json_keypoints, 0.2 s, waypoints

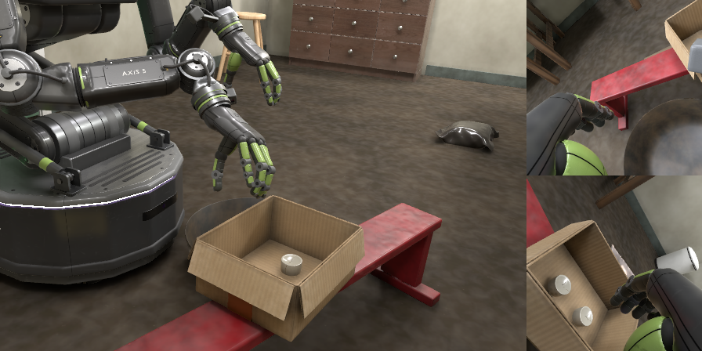R 531 -161 352, 10 -36 -93, 99 -2 12, 69, tips 15 5 125, 21 89 126, 4 89 125, -12 89 122, -27 89 109. L 411 108 443, 0 0 -100, -100 0 0, 96, tips 15 12 123, 21 -106 124, 4 -106 125, -13 -107 122, -28 -104 102. Camera 849 -821 690, -35 85 -39, 91 41 6
{"right": {"points": [518.3, -118.6, 463.8, 486.8, -160.4, 347.1, 574.8, -162.1, 357.6], "thumb": [14.9, 4.9, 124.5], "index": [21.0, 88.6, 125.6], "middle": [4.0, 88.6, 125.4], "ring": [-12.5, 89.3, 121.7], "little": [-27.4, 88.6, 109.4]}, "left": {"points": [411.2, 107.5, 562.8, 353.2, 107.7, 442.8, 469.2, 107.7, 442.8], "thumb": [15.0, 12.0, 123.1], "index": [21.1, -105.7, 124.2], "middle": [4.0, -106.2, 125.3], "ring": [-12.6, -106.9, 121.5], "little": [-28.2, -104.4, 102.2]}}

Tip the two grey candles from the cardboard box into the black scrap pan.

{"right": {"points": [522.9, -125.3, 410.0, 497.1, -165.7, 293.6, 572.8, -167.4, 302.3], "thumb": [15.0, 11.5, 124.5], "index": [21.0, 81.7, 125.6], "middle": [4.1, 80.0, 125.4], "ring": [-12.5, 80.7, 121.7], "little": [-27.2, 82.6, 109.5]}, "left": {"points": [411.1, 107.6, 563.3, 353.1, 107.8, 443.3, 469.1, 107.8, 443.4]}}
